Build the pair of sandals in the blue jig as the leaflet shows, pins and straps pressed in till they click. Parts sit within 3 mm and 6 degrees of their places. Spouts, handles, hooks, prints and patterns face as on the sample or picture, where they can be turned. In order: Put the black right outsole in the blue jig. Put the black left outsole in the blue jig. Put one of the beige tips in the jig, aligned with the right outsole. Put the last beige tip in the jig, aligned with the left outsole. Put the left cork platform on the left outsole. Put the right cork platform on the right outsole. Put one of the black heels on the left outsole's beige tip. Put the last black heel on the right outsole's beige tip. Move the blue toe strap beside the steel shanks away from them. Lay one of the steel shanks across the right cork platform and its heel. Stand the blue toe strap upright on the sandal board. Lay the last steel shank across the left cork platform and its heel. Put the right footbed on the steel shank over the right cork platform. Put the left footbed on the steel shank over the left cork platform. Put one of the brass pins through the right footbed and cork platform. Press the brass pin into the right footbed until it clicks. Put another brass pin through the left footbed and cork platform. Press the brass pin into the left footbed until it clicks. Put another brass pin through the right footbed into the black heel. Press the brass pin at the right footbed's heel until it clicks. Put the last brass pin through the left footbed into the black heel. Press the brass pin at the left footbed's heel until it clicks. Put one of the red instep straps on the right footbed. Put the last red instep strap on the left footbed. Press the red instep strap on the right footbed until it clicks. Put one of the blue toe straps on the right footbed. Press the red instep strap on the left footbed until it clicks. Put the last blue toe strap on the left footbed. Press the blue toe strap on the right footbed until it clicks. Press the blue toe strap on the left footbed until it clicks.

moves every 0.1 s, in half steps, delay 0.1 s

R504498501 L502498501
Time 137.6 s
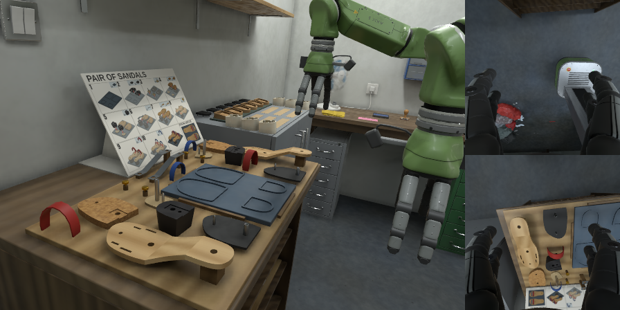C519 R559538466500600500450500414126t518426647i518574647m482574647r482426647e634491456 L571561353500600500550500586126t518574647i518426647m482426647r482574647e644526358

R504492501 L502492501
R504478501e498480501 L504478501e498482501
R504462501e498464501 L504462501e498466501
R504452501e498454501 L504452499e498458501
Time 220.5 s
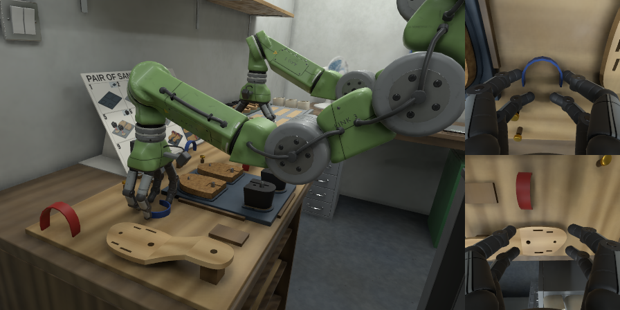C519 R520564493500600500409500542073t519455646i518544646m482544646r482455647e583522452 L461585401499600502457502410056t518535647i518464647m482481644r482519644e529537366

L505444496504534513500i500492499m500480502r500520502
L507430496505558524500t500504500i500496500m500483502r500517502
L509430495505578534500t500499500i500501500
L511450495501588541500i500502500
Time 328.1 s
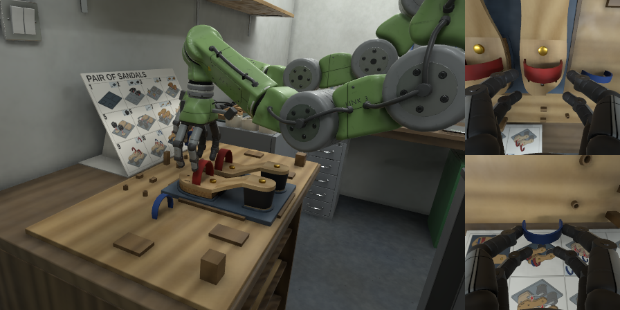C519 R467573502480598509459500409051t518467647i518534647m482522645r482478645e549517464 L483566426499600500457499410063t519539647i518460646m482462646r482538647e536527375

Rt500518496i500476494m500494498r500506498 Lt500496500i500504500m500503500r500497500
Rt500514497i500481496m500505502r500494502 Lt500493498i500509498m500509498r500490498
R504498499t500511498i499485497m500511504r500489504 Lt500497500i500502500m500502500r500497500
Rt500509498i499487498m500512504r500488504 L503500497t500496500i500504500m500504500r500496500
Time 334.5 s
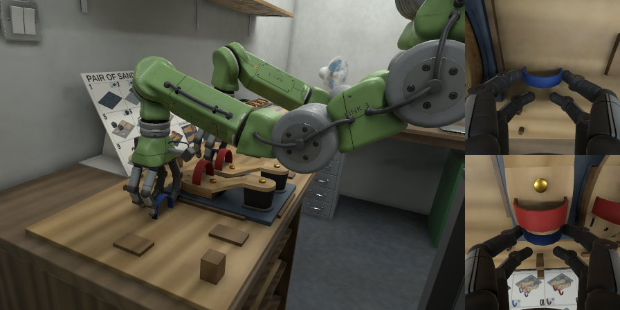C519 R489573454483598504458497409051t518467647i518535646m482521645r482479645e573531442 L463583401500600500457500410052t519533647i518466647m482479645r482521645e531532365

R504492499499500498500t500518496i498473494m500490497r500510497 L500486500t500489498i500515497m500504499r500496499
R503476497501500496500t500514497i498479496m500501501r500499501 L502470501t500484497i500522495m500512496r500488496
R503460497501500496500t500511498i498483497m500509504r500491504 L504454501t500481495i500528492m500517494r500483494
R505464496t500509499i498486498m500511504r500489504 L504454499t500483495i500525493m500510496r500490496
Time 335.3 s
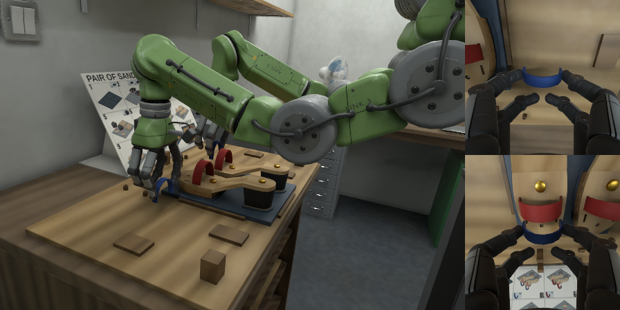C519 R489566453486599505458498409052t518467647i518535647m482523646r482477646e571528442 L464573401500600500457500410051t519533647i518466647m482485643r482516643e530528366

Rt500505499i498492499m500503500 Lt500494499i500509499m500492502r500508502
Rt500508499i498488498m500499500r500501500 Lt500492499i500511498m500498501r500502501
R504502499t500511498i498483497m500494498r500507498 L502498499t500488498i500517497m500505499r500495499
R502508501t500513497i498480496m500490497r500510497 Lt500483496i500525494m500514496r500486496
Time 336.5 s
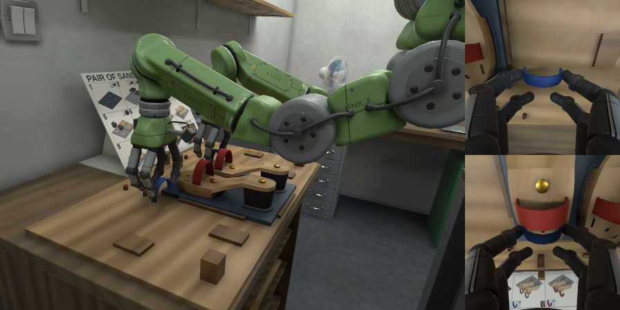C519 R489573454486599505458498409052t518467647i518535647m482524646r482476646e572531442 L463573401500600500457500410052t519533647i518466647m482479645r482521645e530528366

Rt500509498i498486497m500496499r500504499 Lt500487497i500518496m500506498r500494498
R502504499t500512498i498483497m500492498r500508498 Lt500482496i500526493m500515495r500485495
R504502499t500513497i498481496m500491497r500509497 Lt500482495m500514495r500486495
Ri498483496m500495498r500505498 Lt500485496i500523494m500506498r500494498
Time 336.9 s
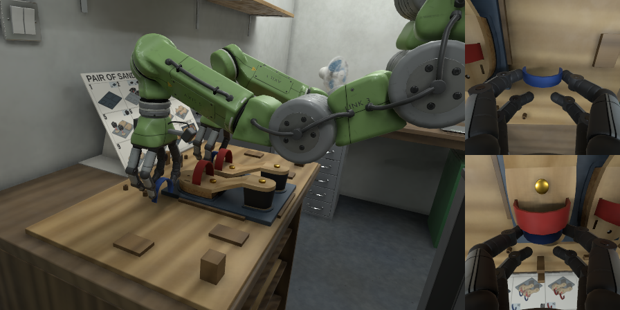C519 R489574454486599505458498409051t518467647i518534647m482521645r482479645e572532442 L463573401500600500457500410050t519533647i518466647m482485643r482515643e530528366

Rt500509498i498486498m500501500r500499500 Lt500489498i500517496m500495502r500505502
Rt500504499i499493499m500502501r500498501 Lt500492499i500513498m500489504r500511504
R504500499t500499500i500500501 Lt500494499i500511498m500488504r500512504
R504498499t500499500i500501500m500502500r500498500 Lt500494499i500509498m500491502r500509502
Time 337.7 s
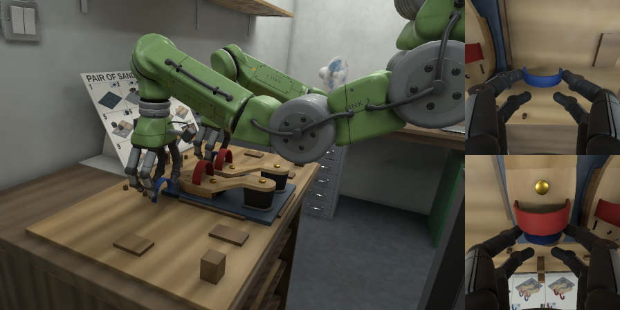C519 R489574454486599505458498409056t518465647i518537647m482521644r482479644e572532442 L463573401500600500457500410052t519534647i518466647m482475645r482525645e530528366

Rt500496500i500505500m500515502r500485502 Lt500480495i500528492m500518494r500482494
Rt500499499i500501499m500513501r500487501 Lt500482495i500526493m500511496r500489496
Ri500498499m500507500 Lt500488497i500518496m500498501r500502501
R502492499i500497500r500496500 Lt500491498i500514497m500489504r500511504
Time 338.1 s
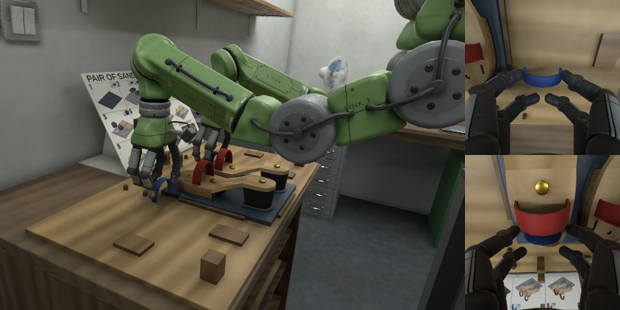C519 R489574454486599505458498409064t518461647i518541647m482536646r482464646e572532442 L463573401500600500457500410050t519532647i518466647m482491640r482509641e530528366

R502484499503500503500 Lt500493499i500512498m500487505r500513505
R502476499505500505500 Lt500494499i500510498m500489503r500511503
R503470497505500505500t500502500i500498500m500498500r500502500 Lt500495499i500508498
R503470497504500505500t500508500i500493500m500492500r500508500 Li500508499m500495501r500505501
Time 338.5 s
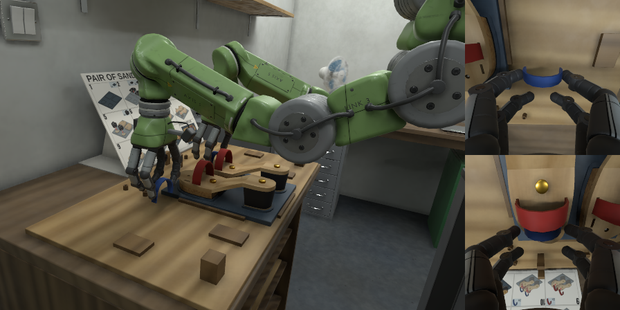C519 R489571454483598507458500409061t518461646i518539647m482538646r482462646e573531441 L463573401500600500457500410051t519533647i518466647m482478645r482523645e530528366

R504478499503500503500t500512500i500488500m500488500r500512500 Lt500491499i500512498m500501500r500499500
R502488499t500512500i500488500m500488500r500512500 Lt500486497i500519496m500509497r500491497
Rt500511500i500488500m500489500r500511500 Lt500481495i500527492m500517494r500483494
Rt500505499i500491498m500492498r500509498 Lt500482495i500526493m500514495r500486495
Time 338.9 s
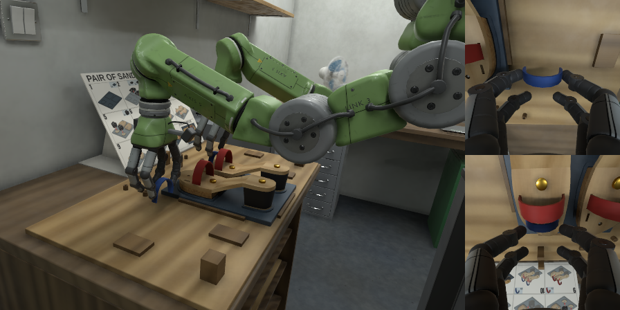C519 R489567453482598509458500409039t518473646i518528647m482527646r482473646e573530441 L463573401500600500457500410051t519533647i518466647m482480644r482520644e530528366

Rt500500501i500499500m500500501r500501500 Lt500487497i500521495m500503499r500497499
Rt500501500i500497500m500498500r500502500 Lt500490498i500516497m500493503r500507503
R502500499t500512497i500483495m500484495r500516495 Lt500492499i500513498m500489504r500511504
Rt500501500i500499500m500499500r500500501 Lt500494499i500511498m500489503r500511503
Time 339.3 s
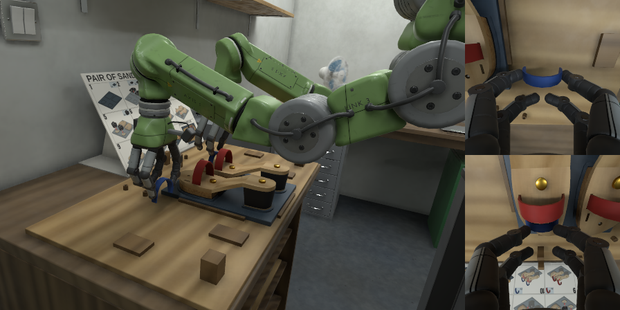C519 R489567453482598509458500409030t518477646i518523646m482522646r482478646e573530441 L463573401500600500457500410051t519533647i518466647m482485643r482515643e530528366

Rt500505499i500493498m500493498r500507498 Lt500494499i500509498m500492502r500508502
R502500501t500495502i500507503m500507503r500493503 Lt500495499i500508499m500494501r500506501
R502502501 Lt500492498i500511498m500499500r500501500
R502512499i500505502 Lt500488497i500517496m500506498r500494498
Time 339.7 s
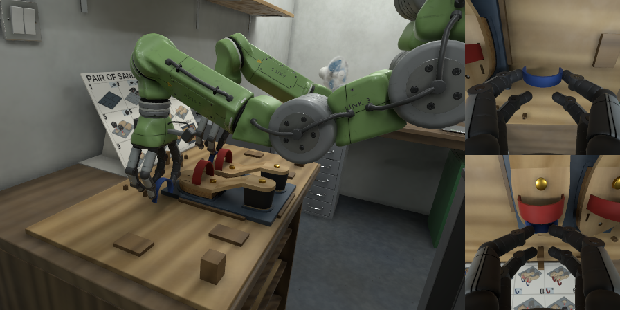C519 R489567453482598509458500409018t518482646i518516645m482516645r482484645e573531441 L463573401500600500457500410052t519533647i518466647m482476645r482524645e530528366

R502524499 Lt500483496i500525494m500515496r500485496
R504532499i500501500 Lt500481495i500529492m500517495r500483495
R504540501i500502501 Lt500483496i500526493m500510497r500490497
R505540503 Lt500487497i500520495m500498501r500502501
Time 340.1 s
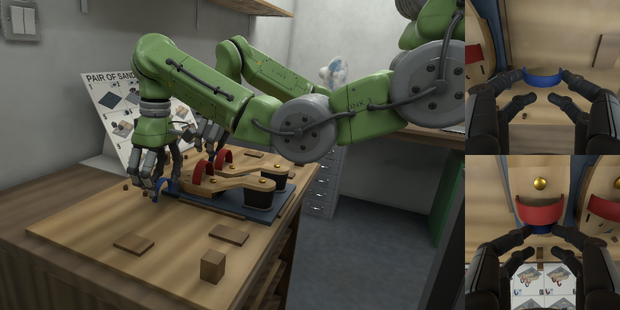C519 R489568453481598508458500409026t518478646i518520645m482520647r482480647e573531441 L464573401500600500457500410050t519533647i518467647m482487642r482513642e530528366

R505536503i500503503m500498500r500502500 Lt500490498i500516497m500490503r500510503
R505526503t500506498i500495500m500491497r500509497 Lt500492499i500513498m500488504r500512504
R505512503 Lt500493499i500510498m500490503r500510503
R505506503 Lt500494499i500509498m500492502r500508502
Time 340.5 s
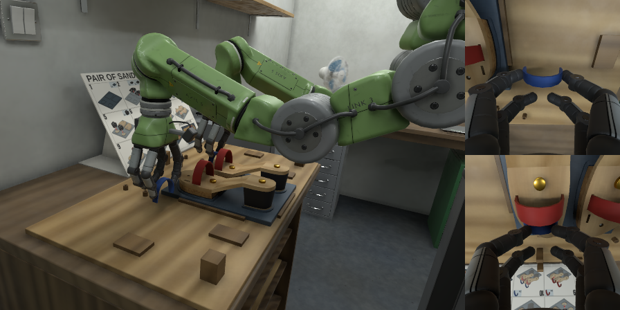C519 R489569453481598508458499409026t518478646i518520644m482516645r482484646e573531441 L464573401500600500457500410051t519533647i518466647m482481644r482519644e530528366

R506502500 Lt500494499i500508499m500494501r500506501
Lt500492499i500511498m500499500r500501500
Lt500488497i500516496m500506498r500494498
Lt500483496i500524494m500514496r500486496
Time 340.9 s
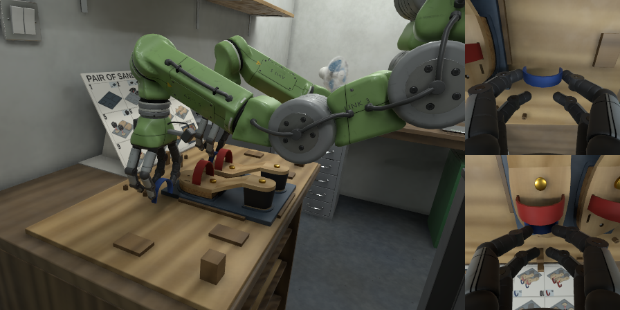C519 R489568453482598508458500409025t518480645i518521645m482512644r482488644e573531441 L463573401500600500457500410051t519533647i518466647m482476645r482525646e530528366

Lt500481495i500527492m500516495r500484495
R504504501 Lt500485497i500523495m500507498r500493498
R504500501t500502500i500496500m500503501r500498501 Lt500489497i500518496m500497501r500503501
R504494501t500499501i500500501m500508502r500493502 L502498501t500491498i500514497m500490503r500510503
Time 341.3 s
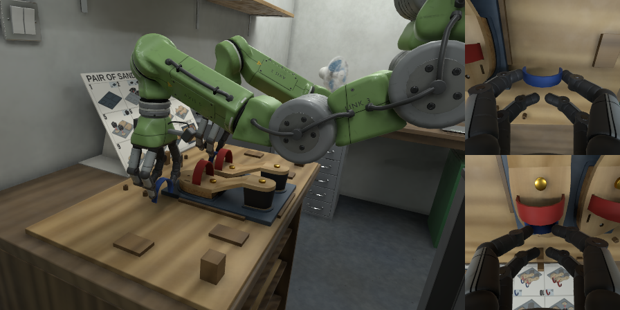C519 R489568453481598509458500409025t518480645i518521645m482512644r482488644e573531441 L463573401500600500457500410050t519533647i518467647m482489641r482511642e530528366

R504486501t500491502i500508501m500516503r500484503 L505488505t500493499i500512498m500489503r500511503
R505474503t500484501i500515501m500521502r500479502 L510474514t500494499i500510498m500490502r500510502
R515452517499500498500t501481500i500519500m500522501r500477501 L520448536i500509499m500493502r500507502
R531438535499500496500t501484500i500517500m500518500r500481500 L532426562498498499500t500491499i500512498m500499501r500501501
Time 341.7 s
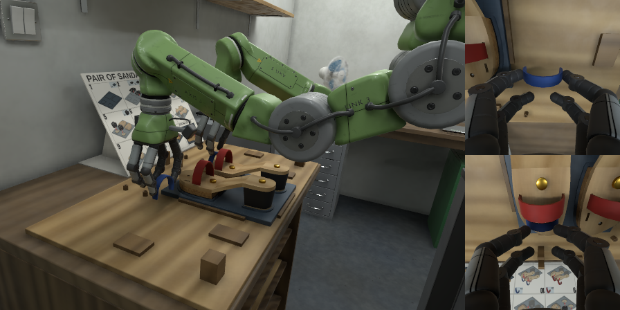C519 R489565454482598509458500409043t518470647i518529647m482528647r482472647e573529441 L464569403500600500457500410051t519534647i518467647m482478645r482523645e530526368

R551452563496500493500r500488500 L542424584t500486497i500518496m500508498r500492498
R568476587494500487500 L547442595497500497500t500481495i500527492m500517494r500483494
R580492600494500485500 L545488587t500482495i500526493m500514495r500486495
R582498606494500485500 L537534573498500499500t500487497i500520495m500503499r500497499
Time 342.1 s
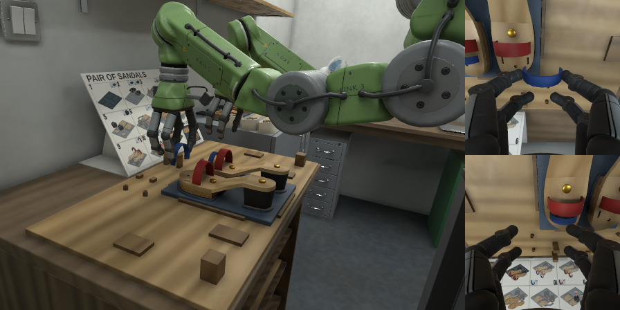C519 R501556468488599506458500409069t519457647i518542646m482542646r482458647e578524447 L473556421501600498458499409050t519532647i518467647m482486642r482514642e529518377

R580510600494500485500 L525554543t500490498i500516497m500493503r500507503
R573520590494500485500 L511548518t500492499i500513498m500488504r500512504
R556530567497500488500 L503530503t500494499i500511498m500489503r500511503
R537536542498500492500e508504512 L501512498t500494499i500509498m500492502r500509502
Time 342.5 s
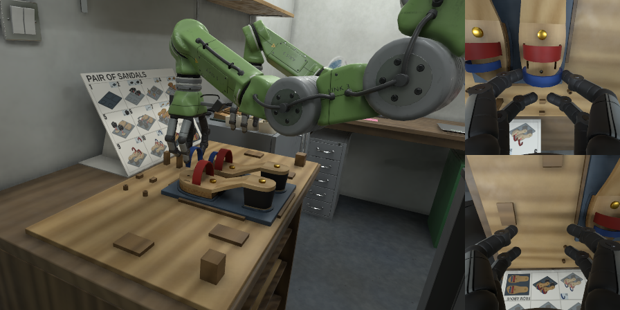C519 R516559489497600500458499409070t519457647i518543646m482542646r482457647e582522452 L477566429501600497458498409051t519533647i518466647m482482644r482519644e530524380

R518528520e504504505 Lt500495499i500508499m500494501r500506501e503462495
R508512506 Lt500492499i500512498m500501500r500499500
Lt500487497i500518496m500508498r500492498
Lt500482495i500526493m500516495r500484495
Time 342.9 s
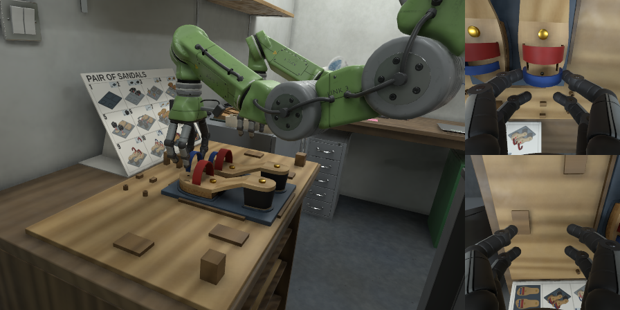C519 R520564493500600499458499409070t519457647i518543646m482542646r482457647e582522453 L477567429501600497458498409051t519533647i518466647m482476645r482524645e530524380

Lt500482495i500527492m500514495r500486495
Lt500486497i500522495m500504499r500496499
Lt500491499i500515497m500492503r500507503
L501504498t500493499i500512498m500488504r500512504
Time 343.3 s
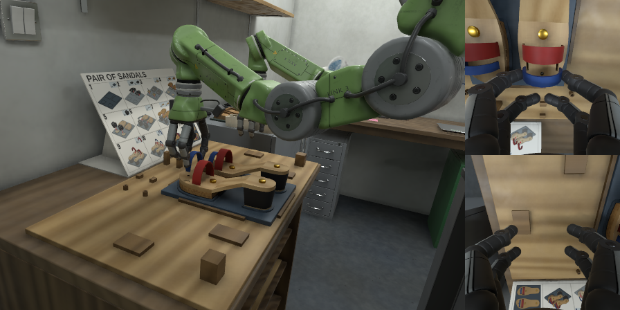C519 R520564493500600500458500409070t519457647i518543646m482542646r482457647e582522453 L477567429501600497458498409050t519532647i518466647m482489641r482511641e530524380

L501510498t500494499i500510498m500489503r500511503
L501518498t500494499i500509499m500492502r500508502
L499522498t500495499i500508499m500494501r500506501
L499518498t500492498i500512498m500501500r500499500
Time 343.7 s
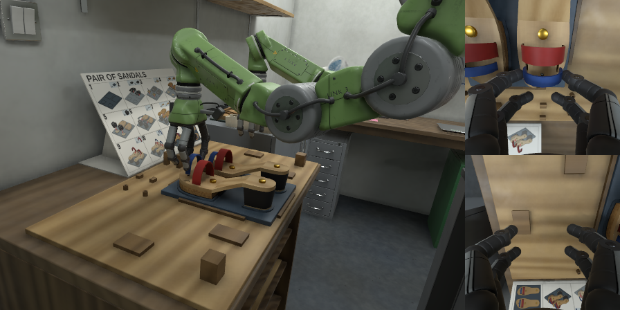C519 R520564493500600500458500409070t519457647i518543646m482542646r482457647e582522453 L477570429501600497458498409051t519533647i518466647m482477645r482524645e531526379

L499514498t500488497i500518496m500507498r500493498
L501512498t500483496i500525494m500515496r500485496
L503510497t500482495i500527492m500514495r500486495
L503510497t500485497i500522495m500506498r500494498
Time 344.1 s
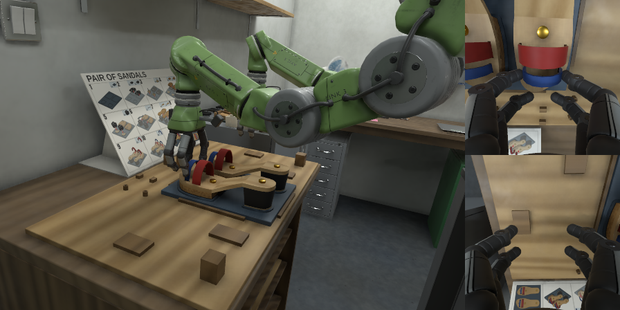C519 R520564493500600500458500409070t519457647i518543646m482542646r482457647e582522453 L476573429501600497458498409050t519533647i518467647m482484643r482516643e531528379

L501512498t500489498i500517496m500496501r500504501
Lt500491498i500514497m500490503r500510503
Lt500493499i500511498m500489504r500511504
Lt500494499i500509499m500491503r500509503
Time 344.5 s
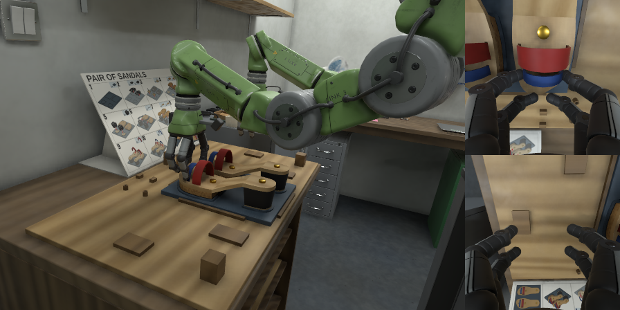C519 R520564493500600500458500409070t519457647i518543646m482542646r482457647e582522453 L476574429501600498458498409051t519533647i518467646m482483643r482517643e531528379

Lt500493499
L501502498499500498500t500494499i500508499m500499500r500501500
Lt500497500i500503500m500502500r500498500
L501500498500500500500t500501500i500499500m500502499r500498499
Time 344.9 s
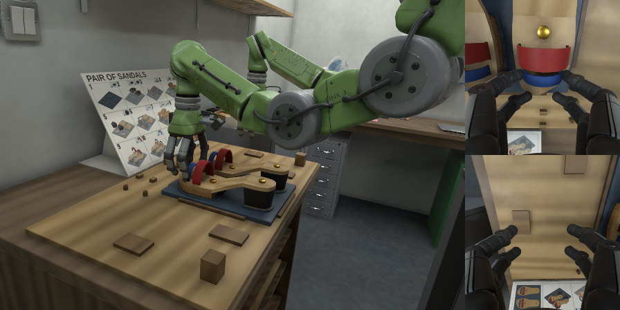C519 R520564493500600500458500409070t519457647i518543646m482542646r482457647e582522453 L476575429502600498458499409051t519534647i518467646m482477646r482523646e530528379

Lt500501500i500499500m500501499r500499499
Lt500502500i500498500m500499500r500501500
Lt500502500i500498500m500497500r500503500
Lt500505500i500495500m500493501r500507501
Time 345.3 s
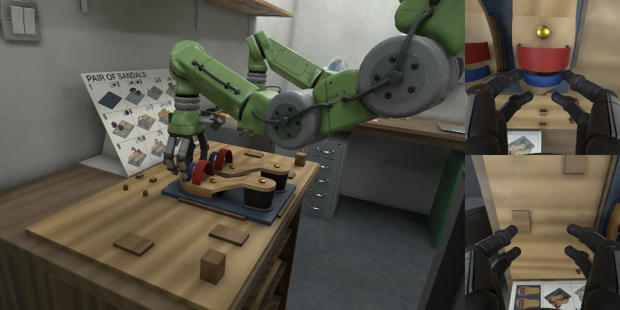C519 R520564493500600500458500409070t519457647i518543646m482542646r482457647e582522453 L476575429502600497458499409056t519536647i518464647m482477645r482523645e531528379

Lt500505500i500494500m500486501r500514501
Lt500503499i500496500m500486501r500513501
L501494498t500499500i500499500r500510501
L501488498i500502500
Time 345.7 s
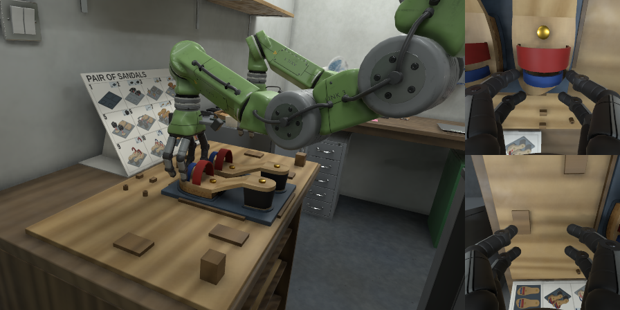C519 R520564493500600500458500409070t519457647i518543646m482542646r482457647e582522453 L476574429502600497458498409065t519540647i518460647m482464646r482536646e531528379

L501482498502500501500t500499500r500503500
L501474498
L503472497503500503500t500495499i500504500m500504500r500495500
L502474499t500490500i500509500m500510501r500489500
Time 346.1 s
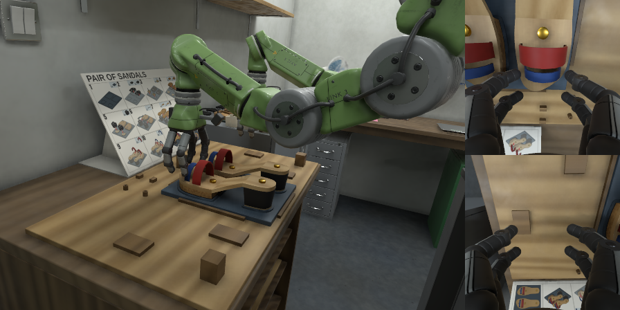C519 R520564493500600500458500409070t519457647i518543646m482542646r482457647e582522453 L476570429501600499458499409061t519538647i518462647m482463646r482538646e531527379

L502482499502500501500t500488500i500512500m500512500r500488500
Lt500488500i500512500m500512500r500488500
Lt500495500i500511500m500505500r500495500
Lt500495500i500505500m500505500r500495500
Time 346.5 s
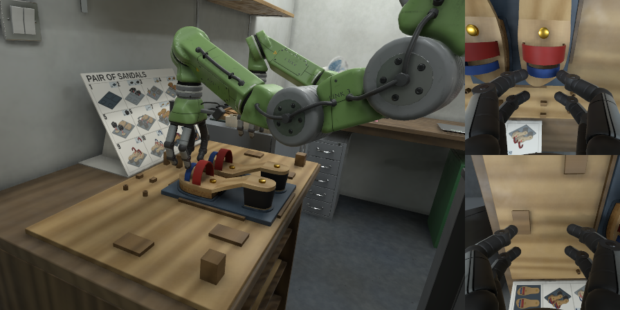C519 R520564493500600500458500409070t519457647i518543646m482542646r482457647e582522453 L476568429500600500458500409036t519525647i518473647m482474646r482526647e531526379

Lt500499500m500501500r500499500
L501500498t500493498i500508497m500509497r500490497
Lt500499500i500501500m500501500r500499500
Lt500494499i500509498m500508498r500492498
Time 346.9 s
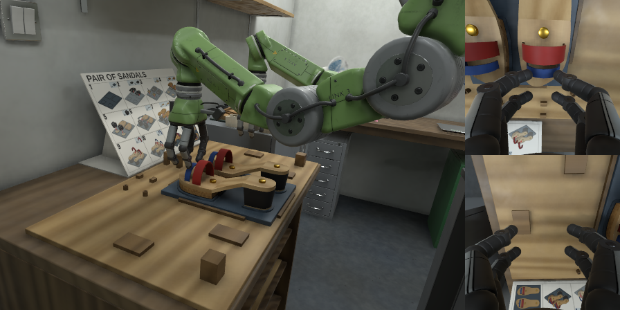C519 R520564493500600500458500409070t519457647i518543646m482542646r482457647e582522453 L476568429500600500458500409023t519520646i518481645m482480645r482519645e531526379

L501500498t500486495i500520493m500520493r500480493
Lt500501501i500498501m500499501r500502501
L501506498
L501518498t500509503i500488504
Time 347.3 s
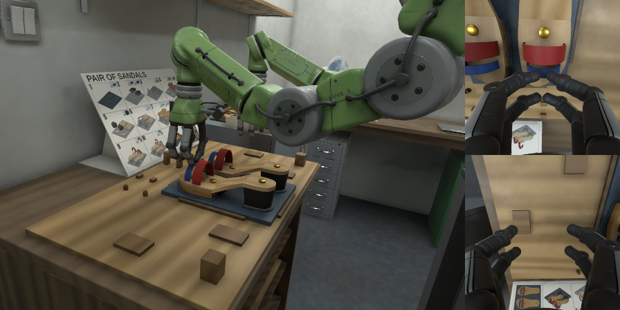C519 R520564493500600500458500409070t519457647i518543646m482542646r482457647e582522453 L476568429500600500458500409015t519518646i518487644m482485645r482515645e531526379

L503530495i500488504
L503540495t500501500i500486505
L501542496i500483507
L502540493i500480509
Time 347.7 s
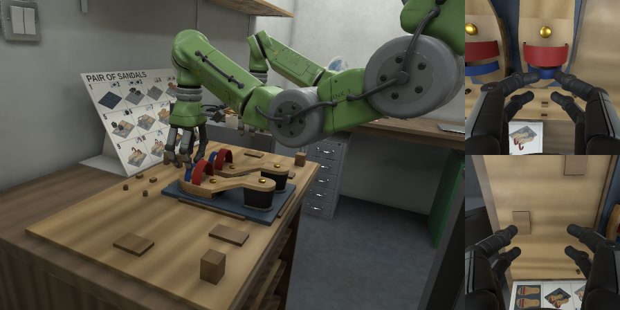C519 R520563493499600500458500409070t519457647i518543646m482542646r482457647e582522453 L476569430500600501458501409017t519522646i518489640m482479646r482521646e531527379

L502534493m500501500r500499500
L502522493t500494498i500494506m500509497r500491497
L502512493i500496505
L502508493m500507498r500493498
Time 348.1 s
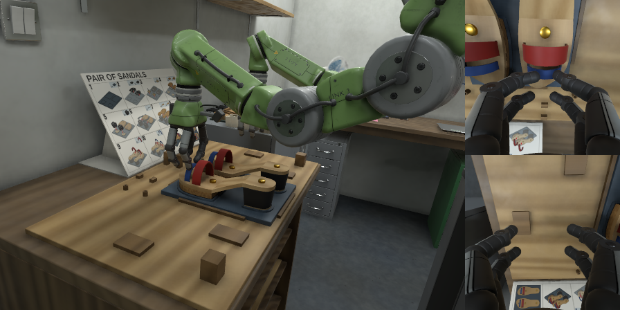C519 R520564493500600500458500409070t519457647i518543646m482542646r482457647e582522453 L476569429501600500458501409016t519520646i518489640m482485645r482515645e530527379

L503506495i500498504r500497499
Lt500496499m500502500r500498500
L503508495
Li500498503
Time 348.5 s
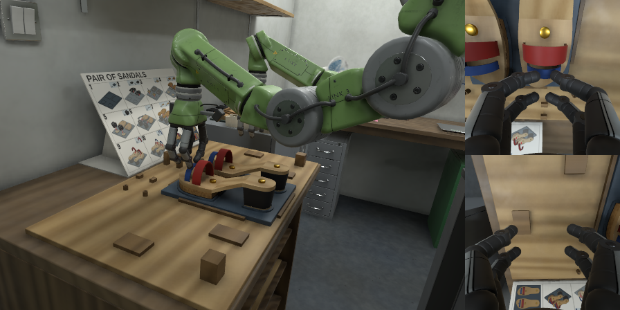C519 R520564493500600500458499409070t519457647i518543646m482542646r482457647e582522453 L476569429500600500458501409013t519518645i518489641m482488644r482512644e531527379

Lt500498500
L503506495i500497503m500499500r500501500
L503502495t500501501i500494504m500495502r500505502
L502494493500502500500t500505501i500490504m500490502r500510502
L501484489500508500500t500512501i500482504m500483502r500517502
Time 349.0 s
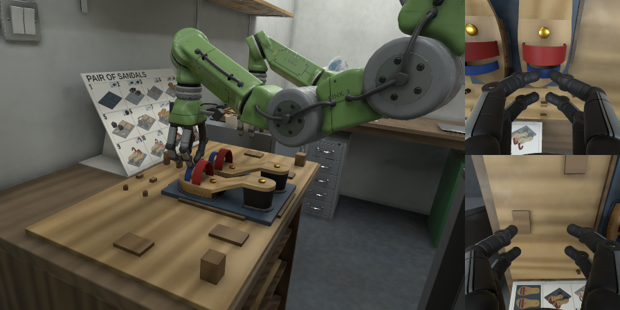C519 R520564493500600500458500409070t519457647i518543646m482542646r482457647e582522453 L476568429500600500458500409014t519517646i518488643m482487645r482514645e531527379

L498466480500522500500t500517501i500477503m500480501r500520501
L494442464500544500500t500519501i500478502m500479501r500521501
L491436446501564502500t500515500i500483500m500483500r500517500
L487454431501582502500m500489500
